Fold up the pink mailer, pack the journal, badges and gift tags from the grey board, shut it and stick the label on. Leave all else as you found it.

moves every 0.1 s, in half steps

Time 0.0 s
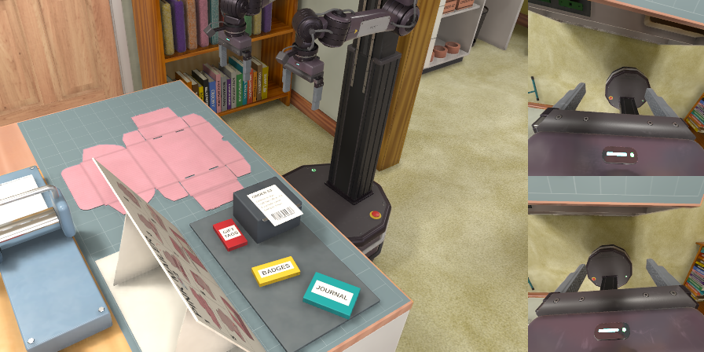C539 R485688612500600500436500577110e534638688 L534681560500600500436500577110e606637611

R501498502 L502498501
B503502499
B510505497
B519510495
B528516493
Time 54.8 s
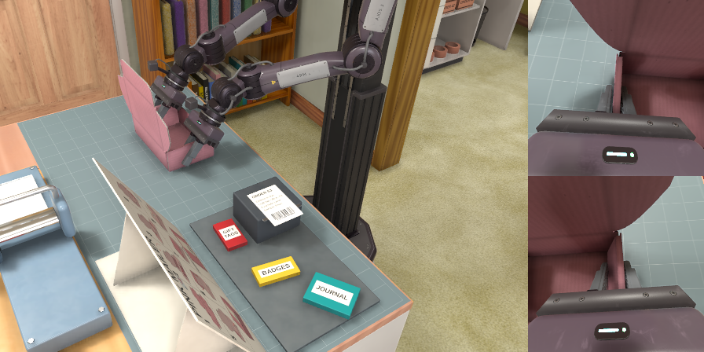C539 R426703557448577463441499581028e518637637 L455705516448577463443501582014e567637543

hold
R492502509502502501496
hold
R490502509503502503496
hold
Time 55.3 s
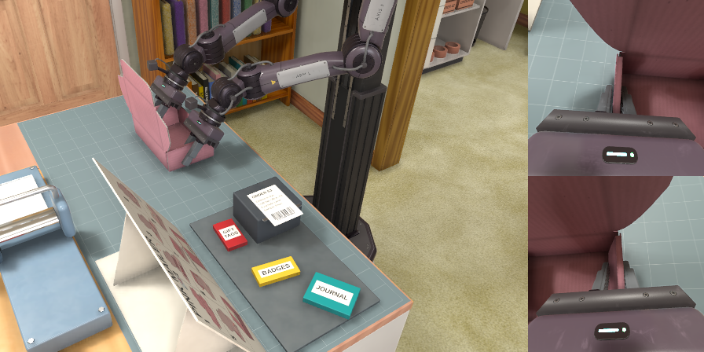C539 R426703557449577462441501581024e518637637 L455705516448577463443501582014e567637543

R492502509503502503506
hold
R492502509505502503506
R492502507505502503504
R492504507
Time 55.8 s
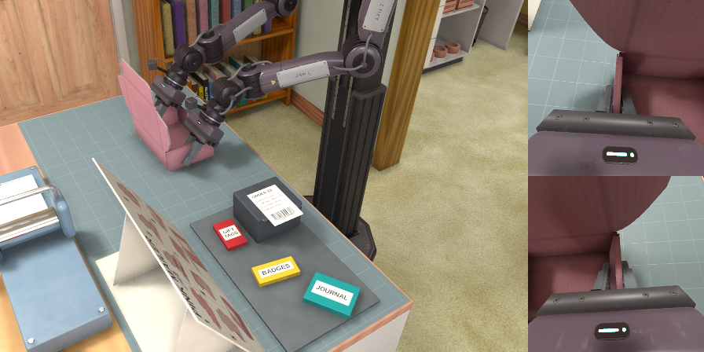C539 R425703558448577462442501581020e518637637 L455705516448577463443501582014e567637543

R492506507503502503504
hold
R493506506504500501504
hold
R495506504505502503504
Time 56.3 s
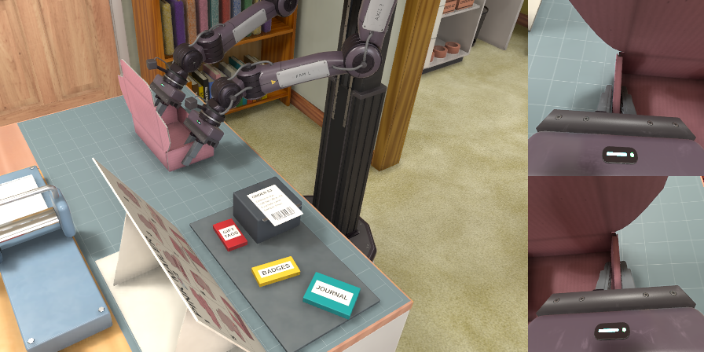C539 R425703558448577463442500581015e518637637 L455705516448577463443501582014e567637543

hold
R496506501502500501504
hold
R499506498502500501504
hold
hold
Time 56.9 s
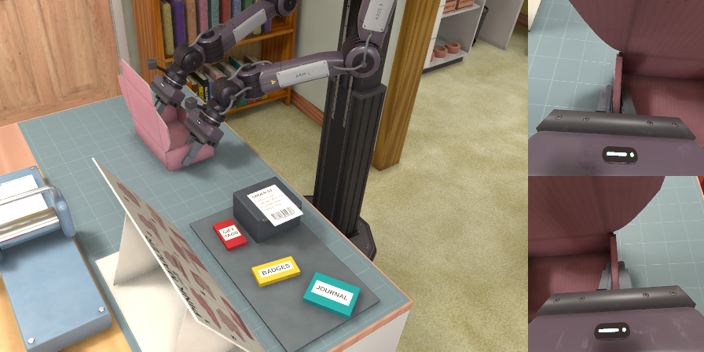C539 R424703559447577464442499582009e517637637 L455705516448577463443501582014e567637543

R499520498500500500509
R498532499
R498546501
R500556500
R498550499
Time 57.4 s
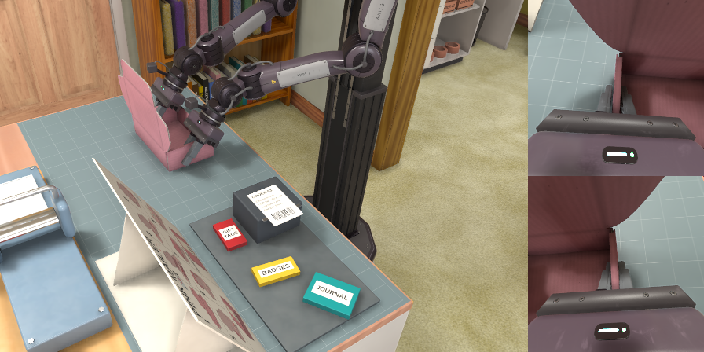C539 R425706559448578465443499582010e516637636 L455705516447576462443501582014e567637543

R498554499
R496554499
R495554497
hold
hold
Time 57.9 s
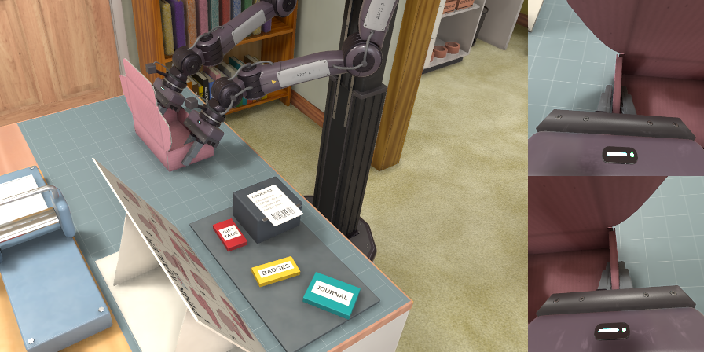C539 R425706559449579465443499582009e515637635 L455705516447576462443501582014e566637543

R495530497497500505507 L498516499498500501497
R495508497 L498512499
R495494497496500507500 L497500497
R499484496 L501488496497500503497
R521482494 L523486493
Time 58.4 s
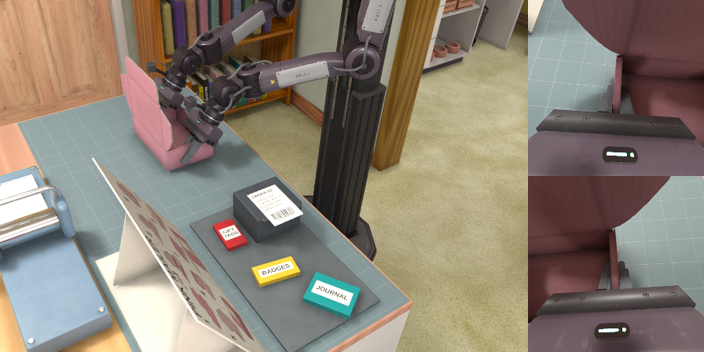C539 R425705558448578465442499582009e517638637 L455704515447576462443501582009e568637543

R550482493 L550486493496500501497
R565484493 L567486493498500501500
R561486494 L563490494
R534492496 L536496495
hold
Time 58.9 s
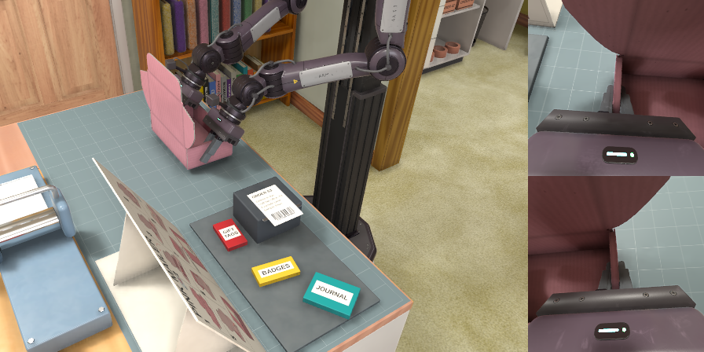C539 R438701557447577465443498582009e526637640 L468701514446575462443501582009e582637542

R496502499
hold
hold
hold
R507496502 L507500502
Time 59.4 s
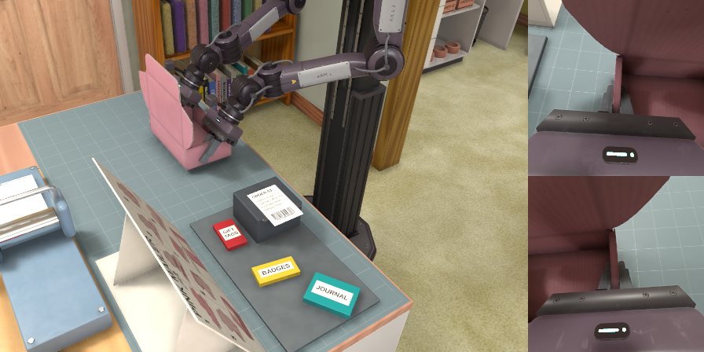C539 R437702557447577464443499582009e525637640 L467701514447576462443501582009e582637542

R507496502
R507496502 L504502501
hold
hold
hold
B499503500
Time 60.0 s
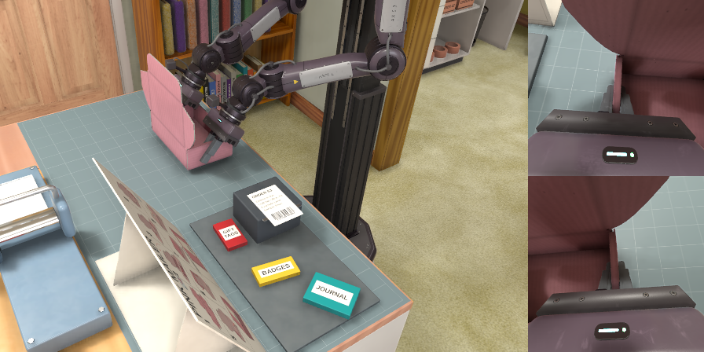C539 R438702557447577465443498582009e526637640 L468702514446576463443500582009e583637542

B497513498
B495528495
B492540493
B491546492
R508496493 B491545492
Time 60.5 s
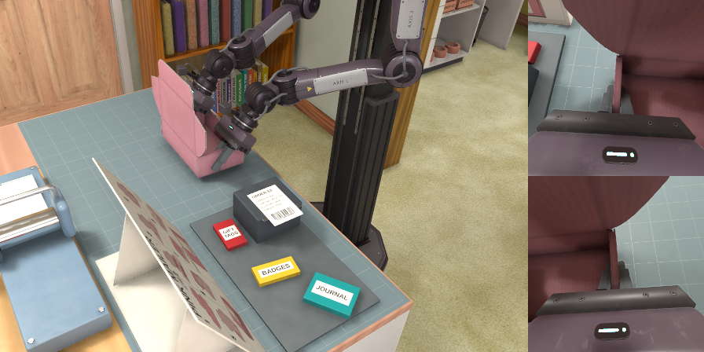C539 R449701548447577466444498583009e539637629 L478702504446576464445500583009e594637530

B492538493
R494500508498500501500 B495525495
B498509498
hold
hold
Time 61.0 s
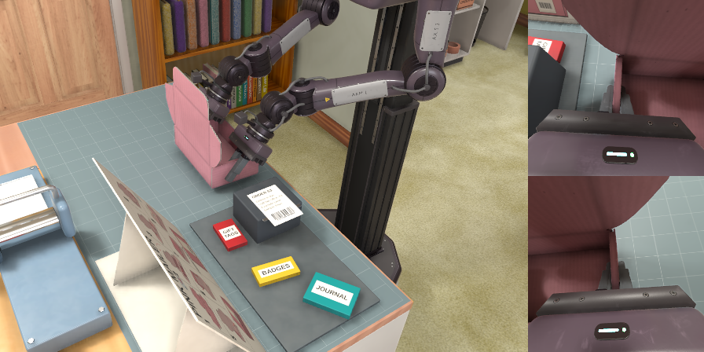C539 R456702541446577467446498584009e547637621 L484702497445576464446500584009e600637521

hold
hold
hold
hold
hold
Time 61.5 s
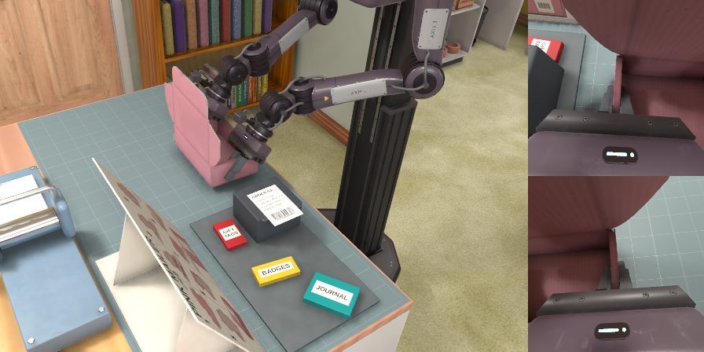C539 R456701541446577467446498584009e547637621 L485702497445575464446500584009e601637521

hold
hold
R488506495 L490506495499500498500
R478514488499500502500 L480514489499498496500
R483518491 L485518492
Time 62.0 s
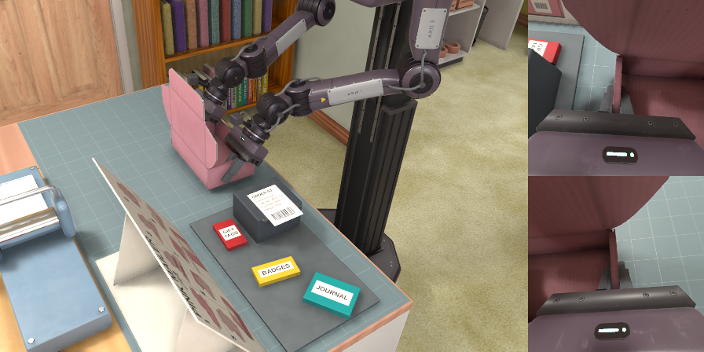C539 R454703540446577466446498584009e545637619 L482703496445576464446501584009e597637521

R493516498499500502517 L497518497499500496517
R502508501
L504510501
hold
hold
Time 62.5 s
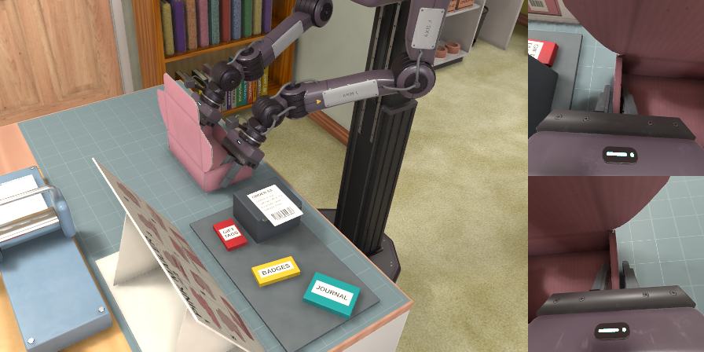C539 R452705539446577466445499584023e543637618 L481705495447576464446501584019e595637521

hold
R506506505
hold
hold
R514464511503500495504 L512462507503500497505
R519420515505498490509 L522422510508498491509
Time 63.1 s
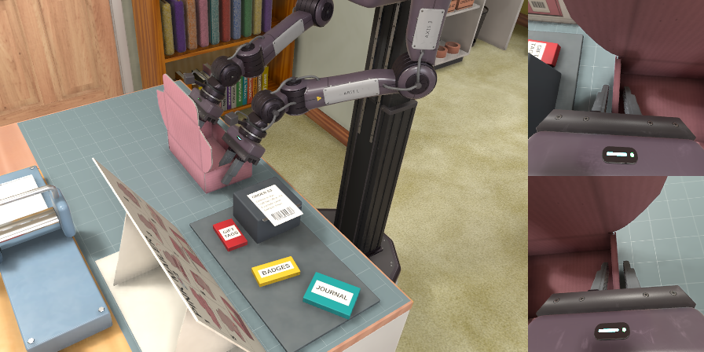C539 R453702540448578467445499584026e545637619 L482702496449579466446501584026e597638521

R513400517505490490500 L526408503510494491500
R508408519503484491500 L528420496508492493500
R502444514501488496500e489500520 L519454494505494496500
R499482504e472502531 L508486498
Re462500534 L500498500
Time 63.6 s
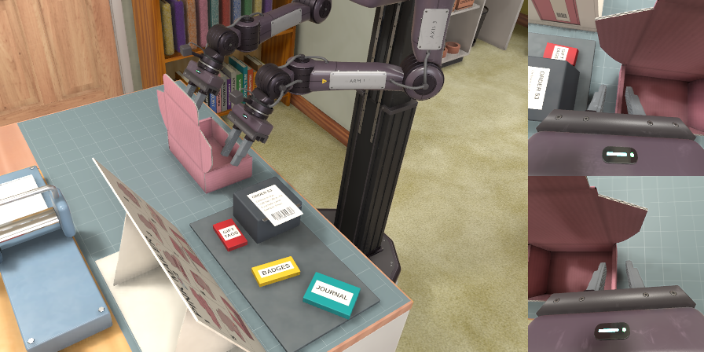C539 R455684542455582464438500578035e543637626 L487686495454583469442499582035e600637519

Re462498532 L500498500500498500504
R497486505499488498500 L511494488500494500500
R491462511496470499503 L526488469502486501500
R488450514494460502500 L537484458502480501500
R490454516497462503500 L537486458502482501500
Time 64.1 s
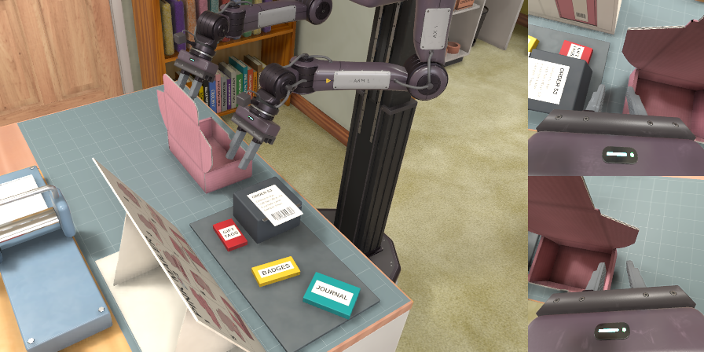C539 R452676545464581453422502563038e544637624 L492684488458584465433498575039e602637518

R495472510499476502500e484502475 L520492475502490499500
Re460502527 L505498494
Re452500548 L501498502500498500500
Re450496550
Re448492549
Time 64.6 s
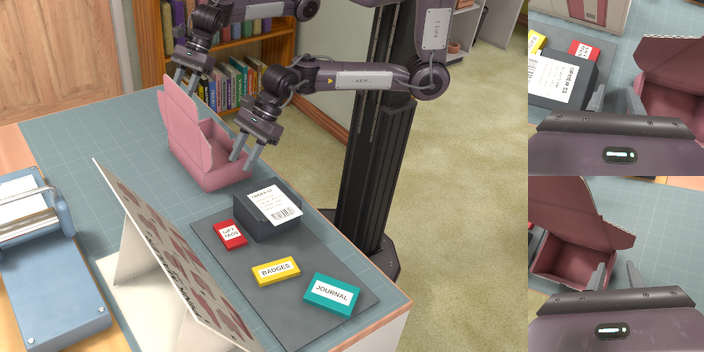C539 R451674546467581451418501558038e535637630 L494683486459584464431497572039e603637518

Re445488548
Re443484546 L502500499
Re442480544
R497488503498488501500e431476541 L509496489500494500505
R485460513494462502500e413468530 L530492460504478501500
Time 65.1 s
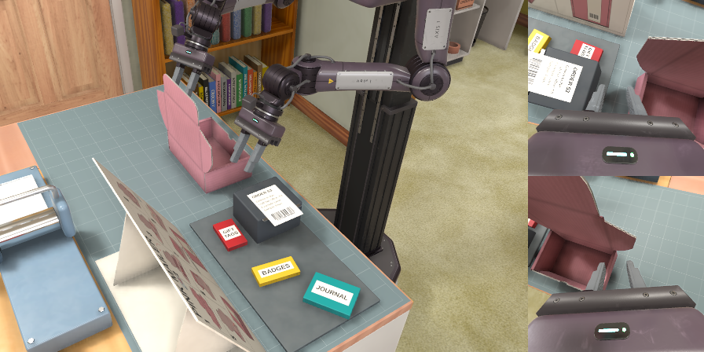C539 R450672546470580448414501551038e519632644 L495683484461584463428497569039e603637518

R472442519494442502506e405464512 L547490434509462502512
R454460514496432499500 L556494423509450502500
R440486503497432497500e378446470 L558500416511442501519
R456494499498456499500e412454478 L557502412513438500500
R484496501 L557502412513436500507
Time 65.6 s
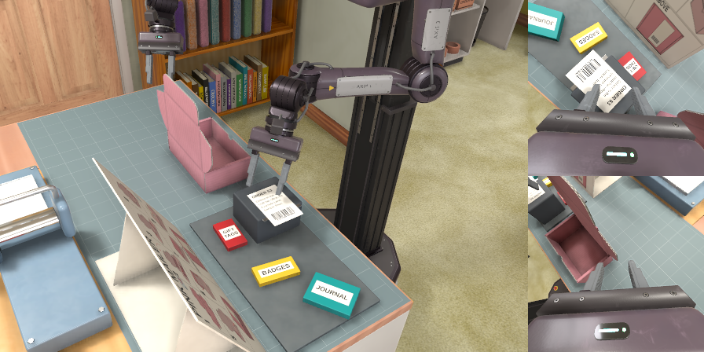C539 R438666549500578437400503504044e492620642 L508682464479588457405491529058e601637515

L562500413511436501500
R509494502500500500500 L564498414511436501507
R506496500 L562500415513436500500
L558502416513436500507
L556502416513436500500e466480441
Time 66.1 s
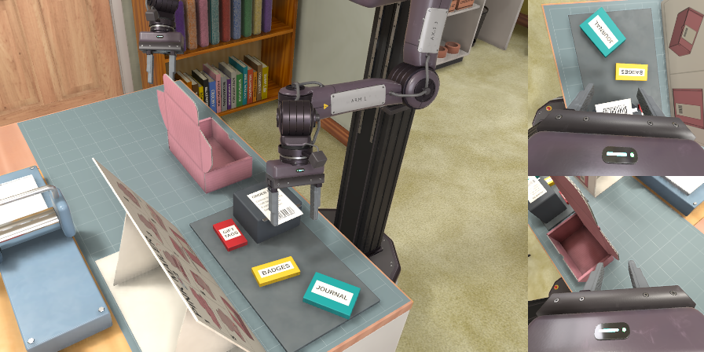C539 R439665549501578437400503503044e492620642 L526683437506593464409491461079e591635503

L556502416513436500507e470476442
L559500418511438501500
L559498420511438501507
L556498421513436500500
L550500424513440500500
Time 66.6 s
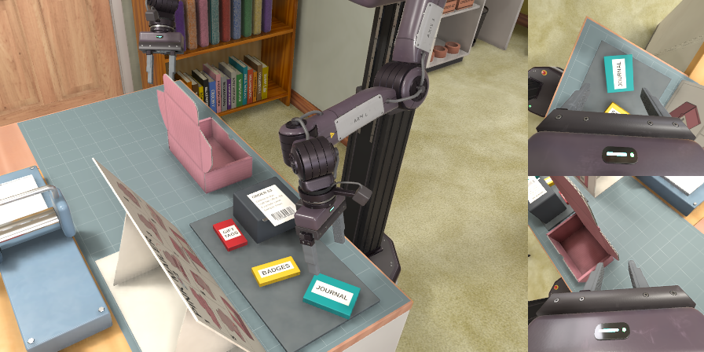C539 R439665549501578437400503503044e492620642 L541683414522596485449498414093e580627488

L532500455506462500500
hold
L505498503
hold
hold
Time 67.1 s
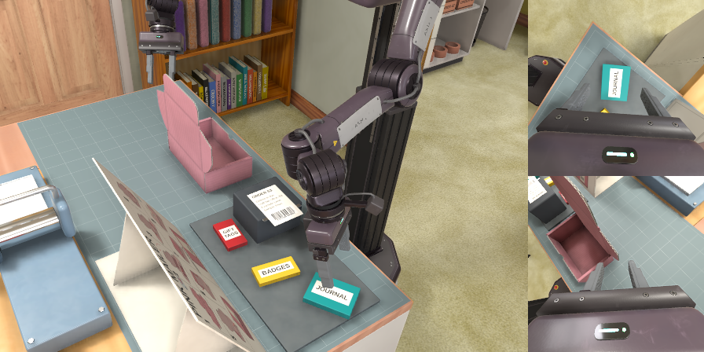C539 R439665549501578437400503503044e492620642 L544684410524597489459500409093e575623484

L501498502
R499500498
R498500499
hold
hold
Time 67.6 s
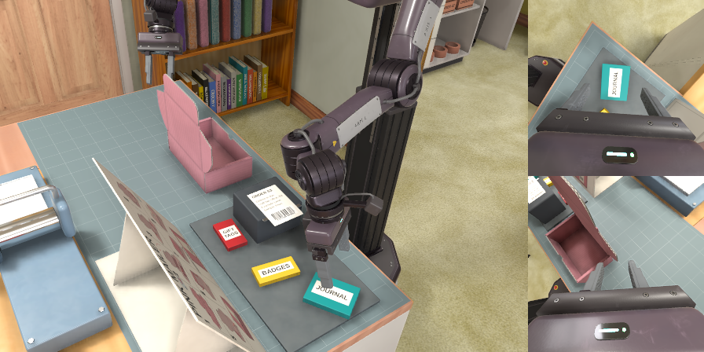C539 R438666548501578437400503503044e492620642 L544684410524597489459500409093e575623484

hold
L506534500500500500503
L508570500
L503582503
L499576502
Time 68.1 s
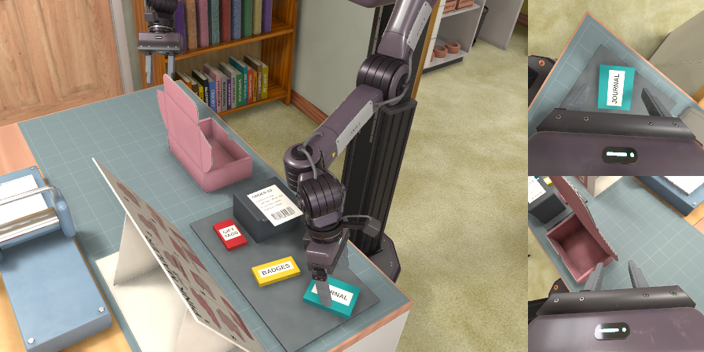C539 R438666548501578437400503503044e492620642 L545696410524597490459500409096e570623488

L499558504
L499536504
L501516504
hold
L502498501
L502498501500500500497
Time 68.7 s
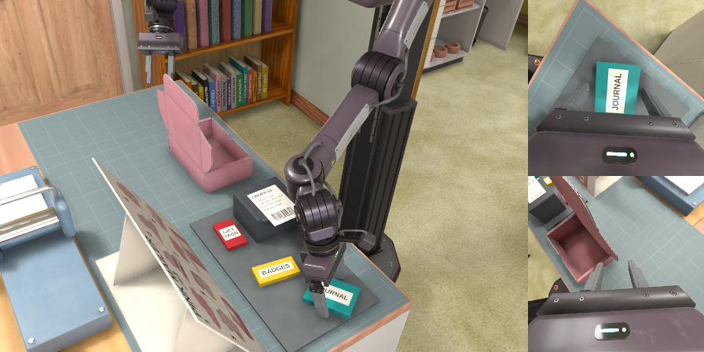C539 R438666548501578437400503503044e492620642 L545706410524597489459500409096e567622488

L502498501500500500496
hold
hold
hold
L501498502500500500497
hold
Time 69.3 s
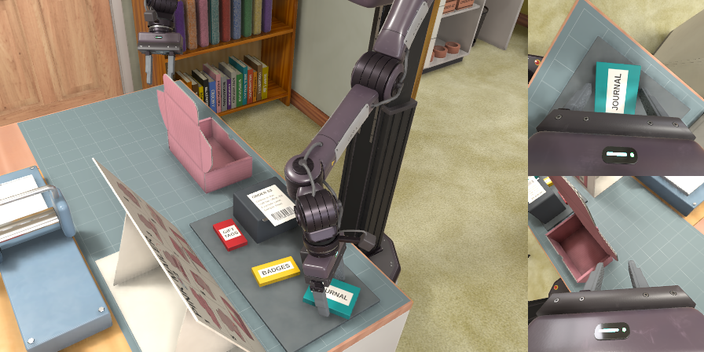C539 R438666548501578437400503503044e492620642 L545706410524597489459500409089e567622488

L502496501500500500497
hold
L503498503500500500497
hold
L501498502501500502497
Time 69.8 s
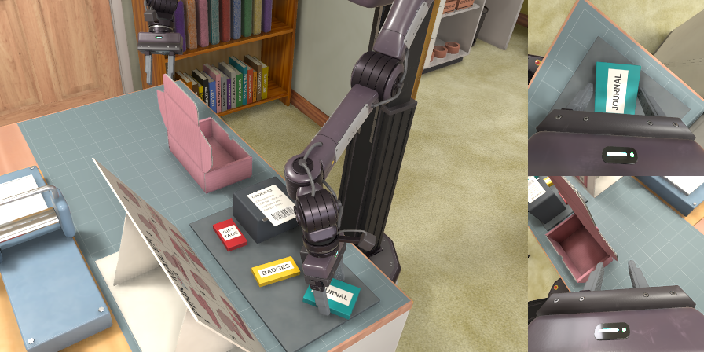C539 R438666548501578437400503503044e492620642 L545706410524596489459500409083e567622488

hold
L502498501500500500497
hold
L502498501500500500497
hold
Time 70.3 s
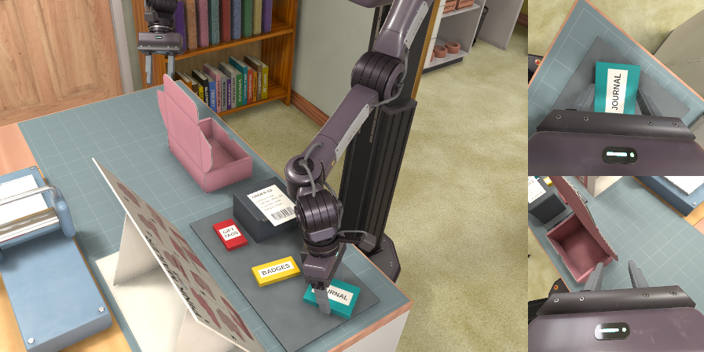C539 R438666548501578437400503503044e492620642 L545706410524597490459500409074e567622488

L503498503498500501497
hold
L501498504500500500500
hold
hold
L502498501
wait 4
L500496500
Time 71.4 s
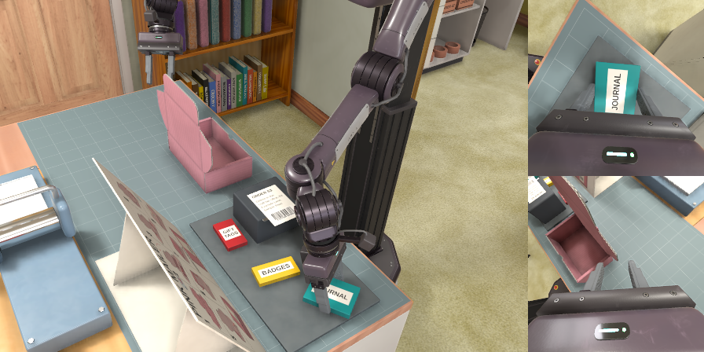C539 R438666548501578437400503503044e492620642 L545706410524597489459500409074e567622488

hold
hold
hold
Le505500496
Le518506497
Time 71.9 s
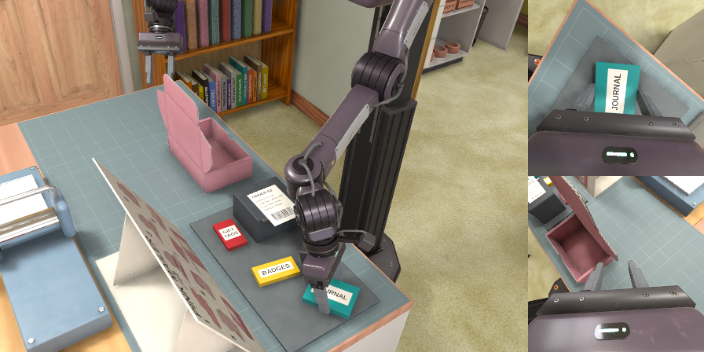C539 R438666548501578437400503503044e492620642 L544706410524597489459500409074e567623488

Le524508497
Le526508496
Le524508497
L502478501e526508496
L502434499
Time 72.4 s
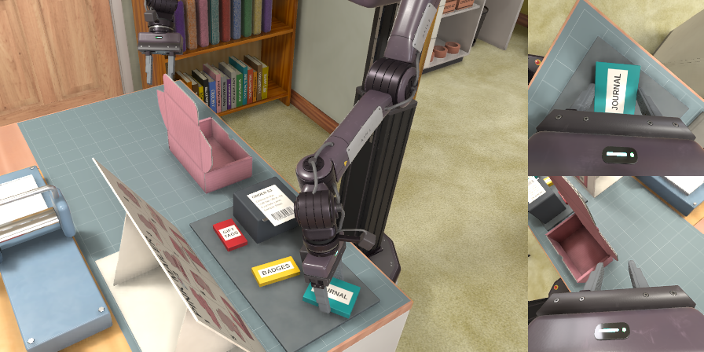C539 R438666548501578438400503503044e492620642 L544704410524597489459500409074e576626488

L501404504
L499400511
L487420525500510500500
L469454549500530500500
L455480572502546499500
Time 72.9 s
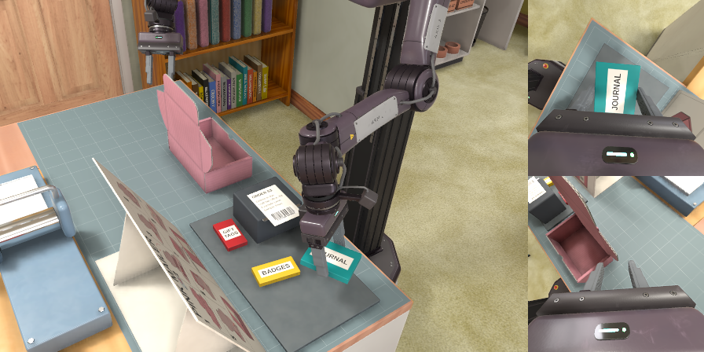C539 R438666548501578438400503503044e492620642 L541682415522597486449499414074e587628489

L448492584502552499500
L445496587500554500500
L445498587500554500500
L446500585500552500500
L444500586500552500500
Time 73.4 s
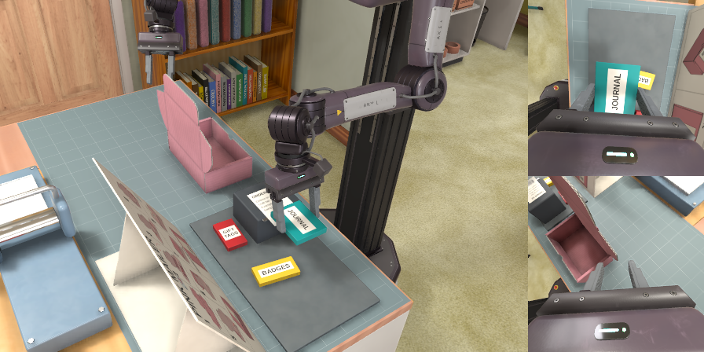C539 R438666549501578437400503503044e492620642 L525682439513596477413500451074e594633497

L444498586500552500500
L445498587500552500500
L445498587502552499500
L445498587502552501500
L445498587501552502500
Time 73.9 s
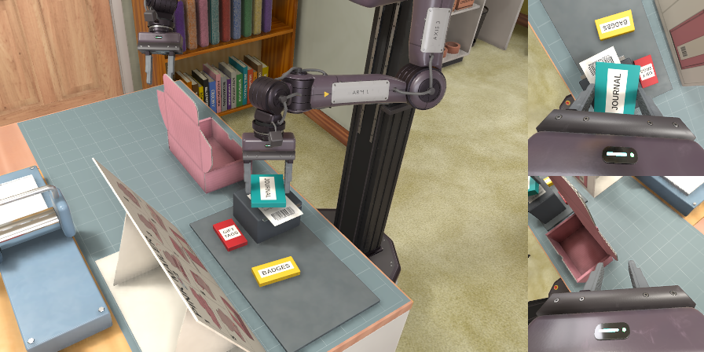C539 R438666549501578437400503503044e492620642 L509682464501597474400500500074e595634502

L445498589500552500500
L443498588500550500500
L443498588501548502500
L445498587501546502500
L445498587502544499500
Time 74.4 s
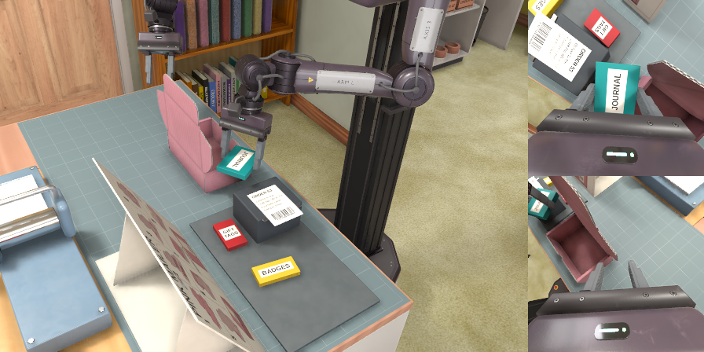C539 R438666549501578437400503503044e492620642 L494682486489596476409500542074e589635506

L445502587502540499500
L442506586501536502500
L444512586501532502500
L444516584501530502500
L443518582500528500500
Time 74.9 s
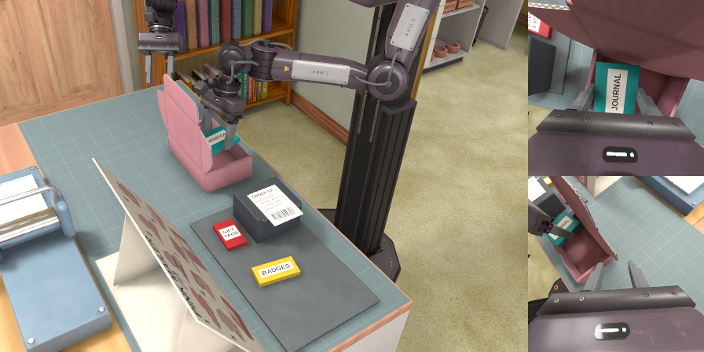C539 R438666549501578437400503503044e492620642 L476685513481597482432500574074e577634512

L444518584500528500500
L455512568501524502500
L481504533502512501500
hold
L505498496
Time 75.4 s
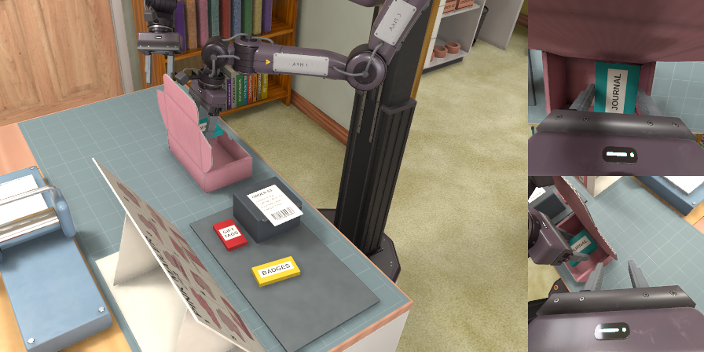C539 R438666549501578437400503503044e492620642 L466688527479597486445500584074e568632518

hold
L504514499
L502544499
L504566499
L504568499
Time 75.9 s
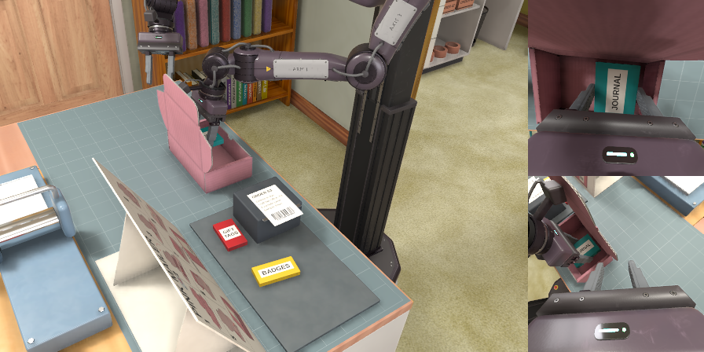C539 R438666549501578437400503503044e492620642 L466697527479597486445500584074e567632519

L504556501
L504538499
L504522499500500500511
hold
hold
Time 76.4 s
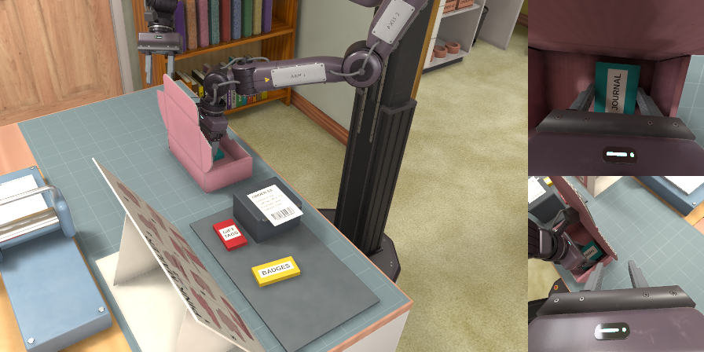C539 R438666549501578437400503503044e492620642 L467707527479597486445500584074e566632521

hold
hold
hold
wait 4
L501500498
hold
